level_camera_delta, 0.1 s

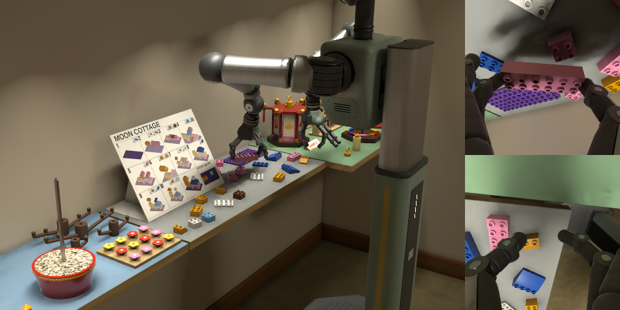R 332 751 2378, 5 100 -2, 91 -5 -40, 37, tips 0 -29 145, 23 102 130, 0 27 146, -23 102 130. L 54 754 2249, -11 94 31, -94 0 -35, 88, tips 0 54 145, 23 -78 145, 0 -52 147, -23 -78 145. Base. Camera 1603, 0 32 95, 100 0 0

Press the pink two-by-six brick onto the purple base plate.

R500500500500500500499t500500500i500501499m500500500r500502499 L502504558500484500485t500461493i500500500m500557484r500500500 B500500500
